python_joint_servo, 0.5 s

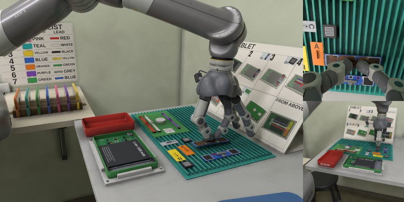R joints 17 53 -31 63 -1 87 -61, 630 -374 850, -6 1 -100, 98 -17 -6, 6, tips 0 -14 175, 30 110 168, 0 15 178, -30 109 168. Torso joints 638. Camera 146 -830 1152, 51 81 -31, 85 -53 0
arm.servo_j([0.293, 0.927, -0.540, 1.106, -0.025, 1.510, -1.056])
arm.gripper.move(0.006)
arm.move_thumb(0.000, -0.014, 0.175)
arm.move_index(0.030, 0.110, 0.168)
arm.move_middle(0.000, 0.015, 0.178)
arm.move_ring(-0.030, 0.109, 0.168)
torso.move(0.638)

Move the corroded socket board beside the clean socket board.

arm.servo_j([0.295, 0.943, -0.532, 1.107, -0.008, 1.477, -1.049])
arm.gripper.move(0.002)
arm.move_thumb(0.000, -0.013, 0.174)
arm.move_index(0.030, 0.112, 0.167)
arm.move_middle(0.000, 0.012, 0.177)
arm.move_ring(-0.030, 0.111, 0.167)
